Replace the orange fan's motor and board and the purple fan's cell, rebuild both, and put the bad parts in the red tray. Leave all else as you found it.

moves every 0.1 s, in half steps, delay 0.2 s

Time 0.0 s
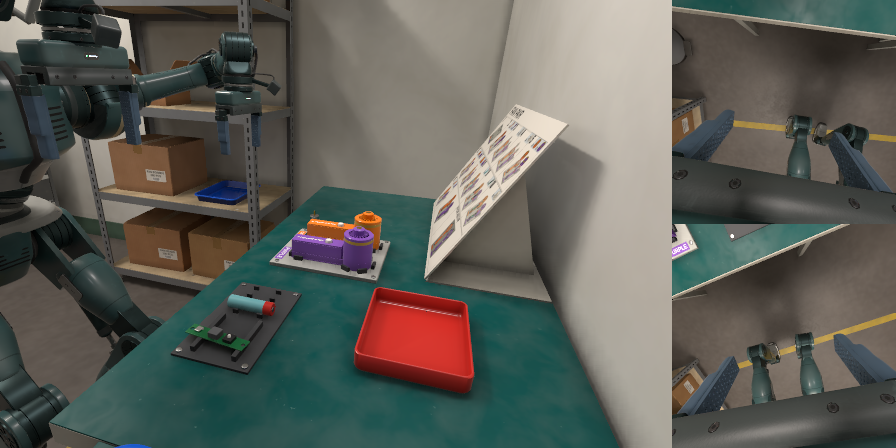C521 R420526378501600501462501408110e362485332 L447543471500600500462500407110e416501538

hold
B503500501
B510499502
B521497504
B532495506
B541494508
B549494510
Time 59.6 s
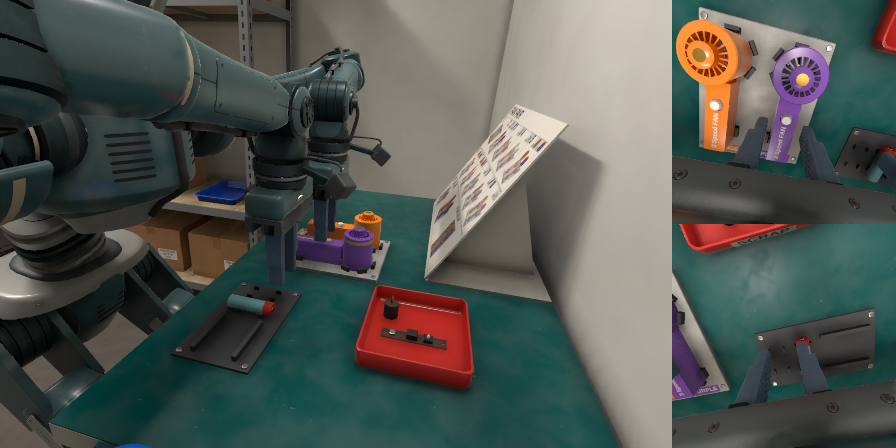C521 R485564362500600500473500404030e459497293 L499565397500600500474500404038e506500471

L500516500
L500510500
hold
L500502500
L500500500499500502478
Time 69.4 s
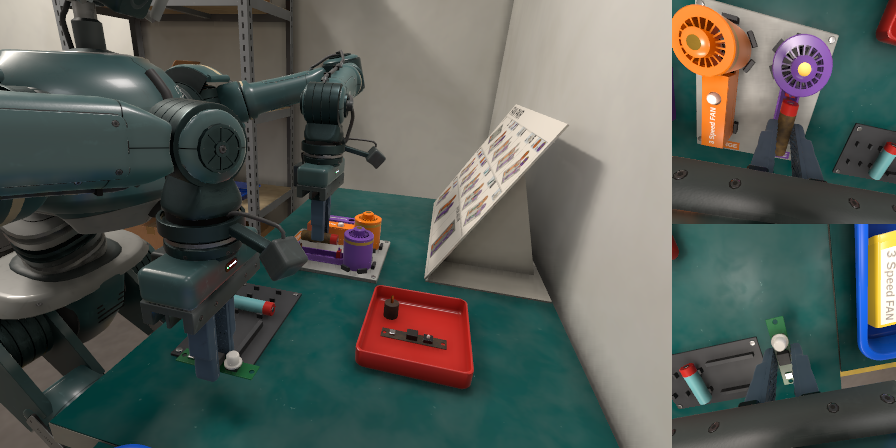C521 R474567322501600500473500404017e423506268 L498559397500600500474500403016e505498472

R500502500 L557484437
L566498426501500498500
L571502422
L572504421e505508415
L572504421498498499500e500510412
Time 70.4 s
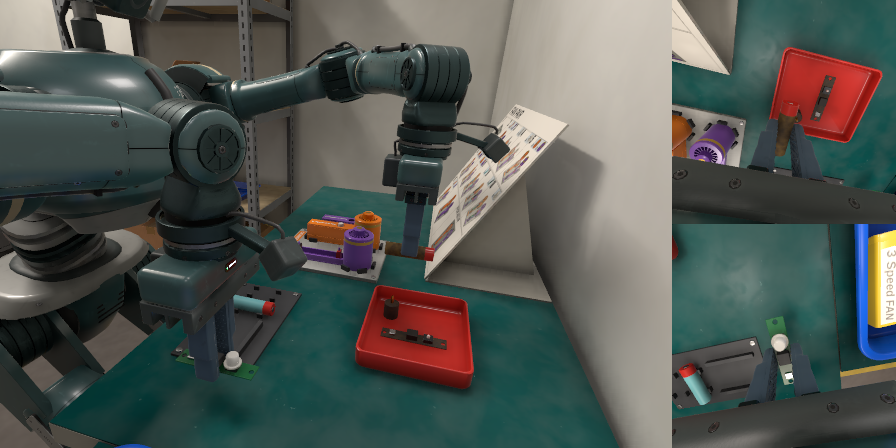C521 R474567322500600500473500404017e423506268 L531553359499600500475500403016e505502429

L517562485
L506546494
L503524499
hold
L500500500
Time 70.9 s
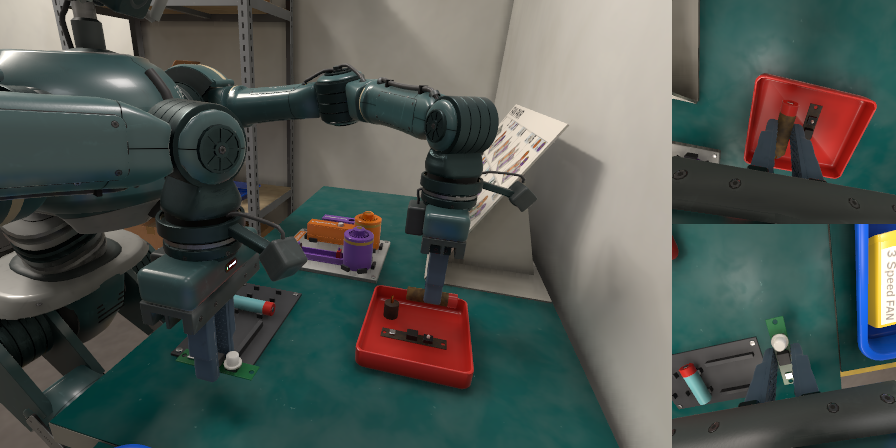C521 R474567322500600500473500404017e423506268 L536566355500600500474500403016e505510423

hold
L500502500
L498514503
L496528507498500499500
L497532505
L497526501e502506501
L498518499
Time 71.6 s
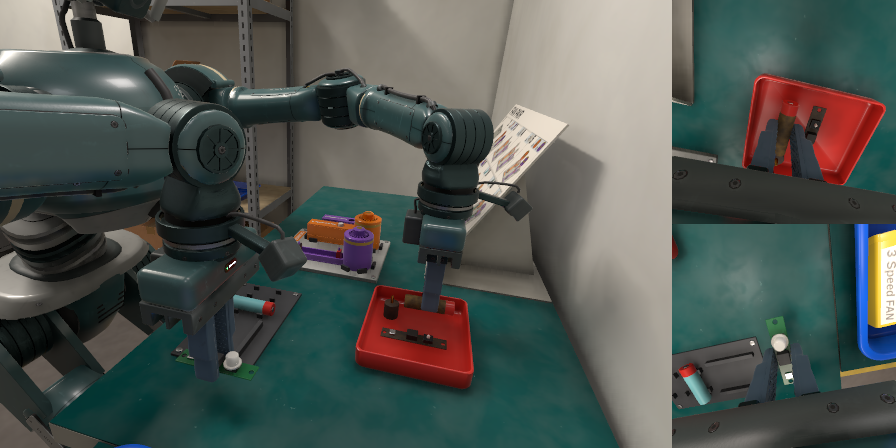C521 R474567322500600500473500404017e423506268 L535570356501600499475500403016e506512425

L500510500
hold
L500506500501500498512
hold
hold
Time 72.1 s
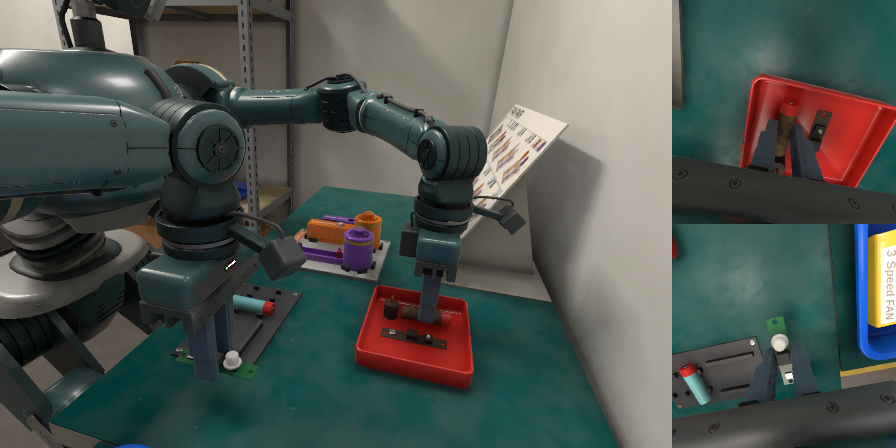C521 R474567322501600500473500404017e423506268 L535573355500600499475499403016e506512425

L500500500500500500500
L500496500
L500482500
L493468500
L463466502
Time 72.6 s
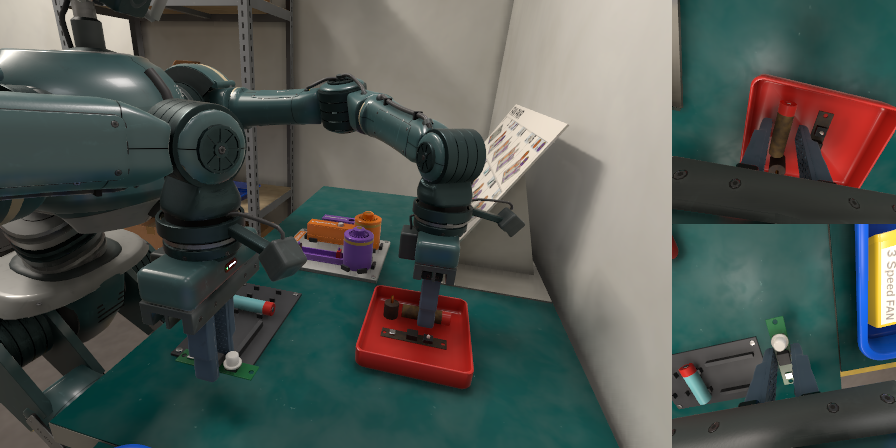C521 R474567322500600500473500404017e423506268 L535573355501600500475500403028e506512425

L431474503
L409480505e504468531
L397488505e501470524
L391494506501500503500e499476516
L391498506e497480508
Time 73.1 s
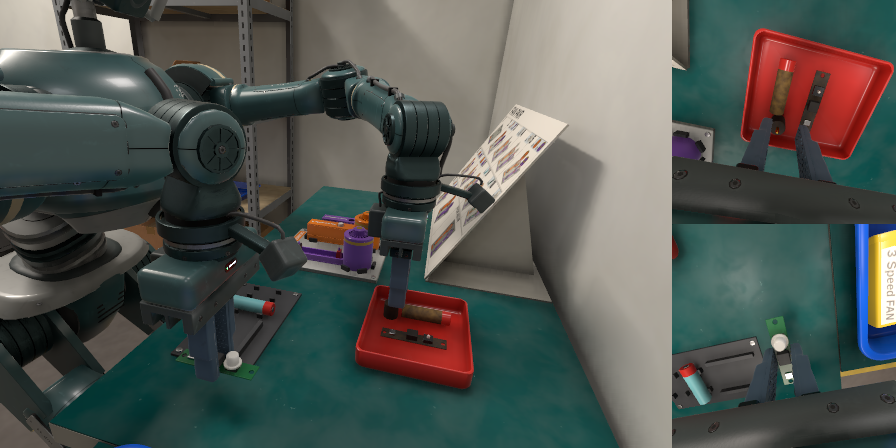C521 R474567322500600500473500404017e423506268 L519566356501600500475500403028e506505431

L391498506
L392500505499502502500
L395502504
L404504505e490486479
L429506504
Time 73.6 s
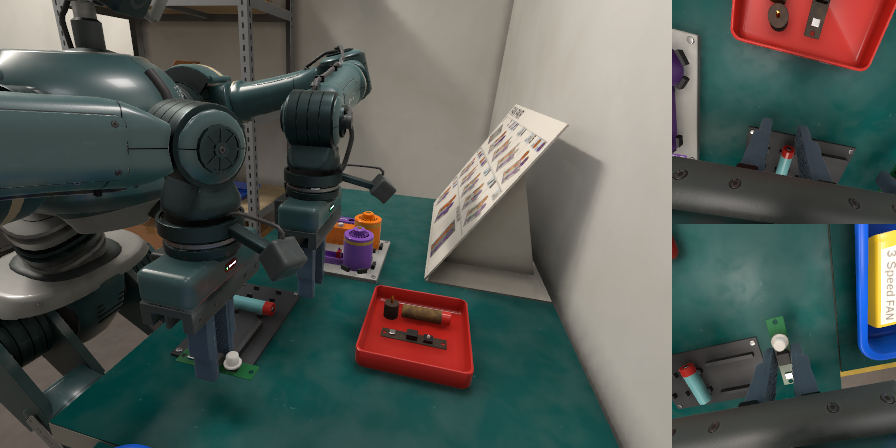C521 R474567322500600500473500404017e423506268 L490566358501600500474500403028e505500431

L455508504
L478506500501500503500
hold
hold
hold
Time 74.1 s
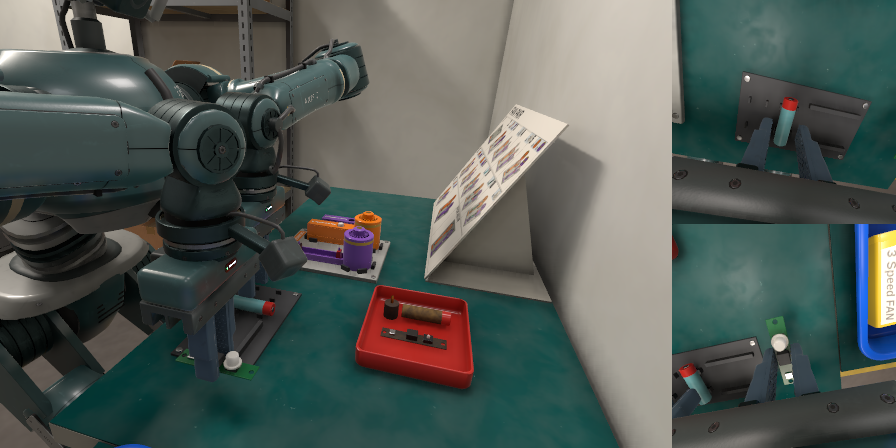C521 R474567322500600500473500404017e423506268 L476568359500600500474500403028e504499428

L498514499
L496526500501500498500
L496526500
L498518499
L500512500
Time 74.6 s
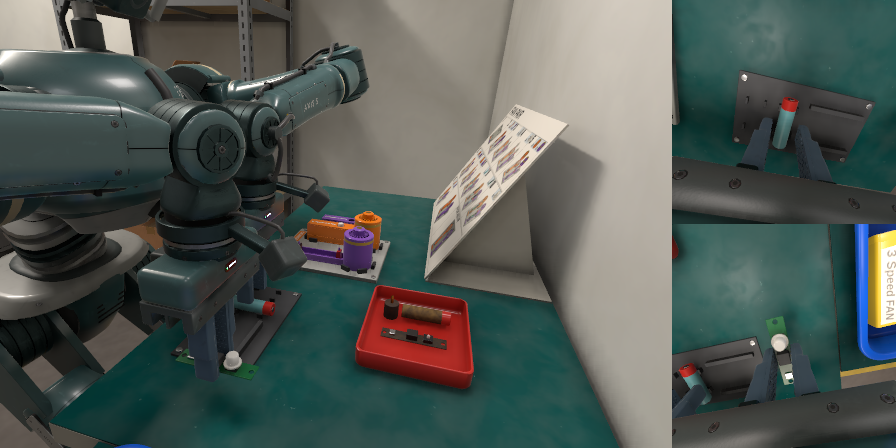C521 R474567322500600500473500404017e423506268 L476571359500600501474501403028e504501426

L500510500
hold
hold
L500500500500500500481
hold
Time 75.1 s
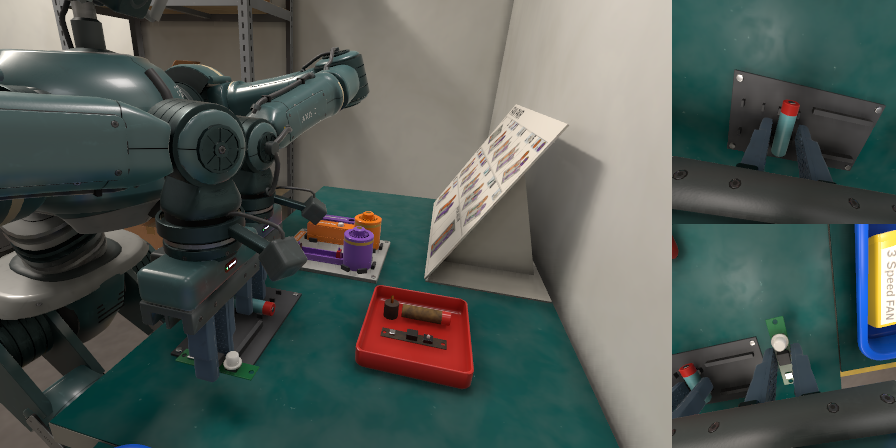C521 R474567322500600500473500404017e423506268 L476574359501600500474501403028e504502426

hold
hold
L502496501
L501482503500500500493
R501498503 L505466508
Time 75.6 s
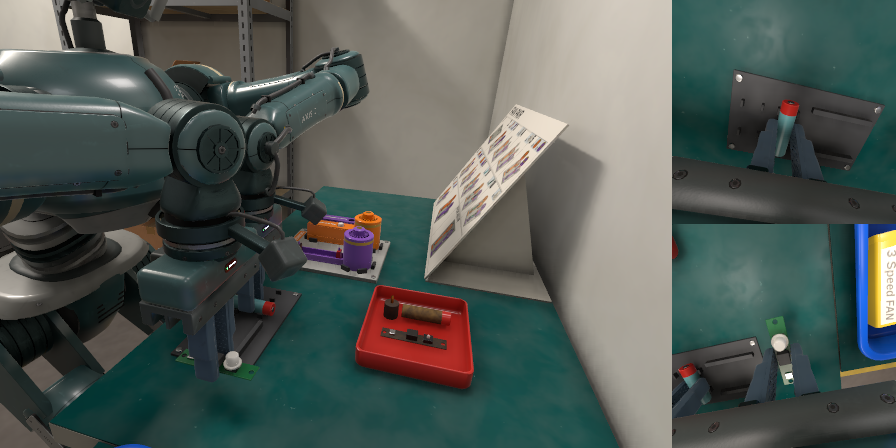C521 R474567322500600500473500404017e423506268 L476574359500600500474501403017e504502426

R505494515 L515452529
R510490533 L530444553e507464566
R518490561 L542458575
R524492584e583470544 L548476588
R527498596e591470554 L550492592
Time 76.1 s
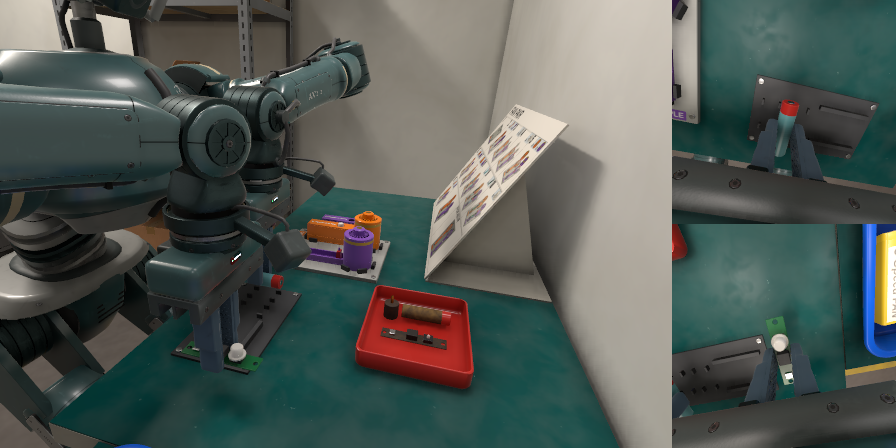C521 R476566327500600500473500404017e430504271 L480563367501600500474500403017e506496440

R527500598e590476563 L550498592
R526502597 L548504588
R524504589 L544510583
R518508564501502498500 L532514561
R512510541 L518516535
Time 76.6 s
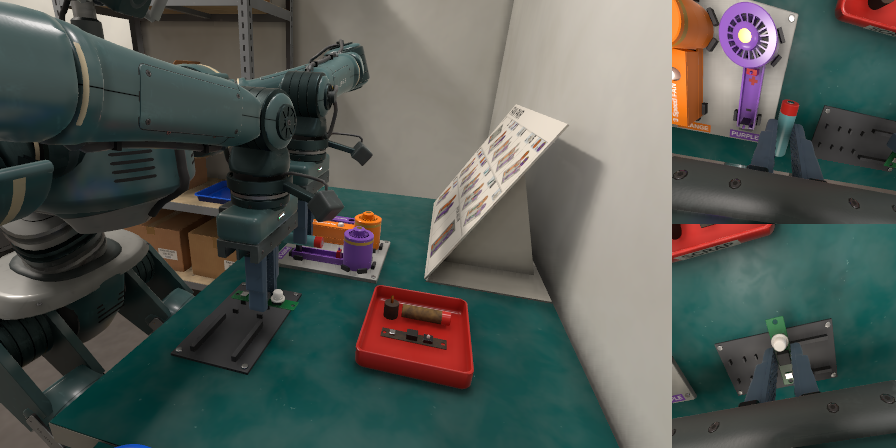C521 R483566353500600500473500404017e454498287 L494562391500600500474500403017e506498467

R505508518 L507510514
hold
hold
hold
L499510497498500499500
